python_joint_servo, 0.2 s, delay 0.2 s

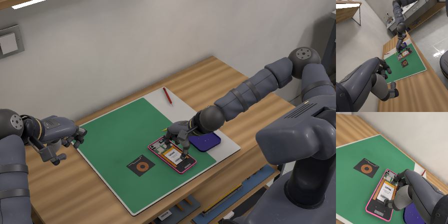R joints 108 31 -118 117 56 -58 95, 518 -56 836, -1 10 -99, 99 11 0, 31, tips 15 15 124, 15 79 125, 7 44 74, -10 40 66, -22 39 59. L joints 99 65 -69 87 126 -87 -46, 500 300 1067, 7 -13 -99, -23 96 -14, 14, tips 17 -26 107, 17 -68 108, 6 -43 74, -10 -40 66, -21 -39 59. Torso joints 561. Base. Camera -167 533 1796, 59 -47 -66, -61 -79 2
right.servo_j([1.893, 0.548, -2.051, 2.036, 0.974, -1.009, 1.659])
right.gripper.move(0.031)
right.move_thumb(0.015, 0.015, 0.124)
right.move_index(0.015, 0.079, 0.125)
right.move_middle(0.007, 0.044, 0.074)
right.move_ring(-0.010, 0.040, 0.066)
right.move_little(-0.022, 0.039, 0.059)
left.servo_j([1.726, 1.142, -1.200, 1.525, 2.202, -1.526, -0.795])
left.gripper.move(0.014)
left.move_thumb(0.017, -0.026, 0.107)
left.move_index(0.017, -0.068, 0.108)
left.move_middle(0.006, -0.043, 0.074)
left.move_ring(-0.010, -0.040, 0.066)
left.move_little(-0.021, -0.039, 0.059)
torso.move(0.561)
base.move(0.000, 0.000, 0.000)

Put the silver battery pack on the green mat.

right.servo_j([1.876, 0.546, -2.055, 2.032, 0.954, -1.007, 1.668])
right.move_thumb(0.015, 0.014, 0.124)
right.move_little(-0.021, 0.040, 0.059)
left.gripper.move(0.015)
left.move_index(0.017, -0.067, 0.108)
left.move_middle(0.006, -0.044, 0.074)
left.move_ring(-0.010, -0.041, 0.066)
left.move_little(-0.021, -0.039, 0.060)
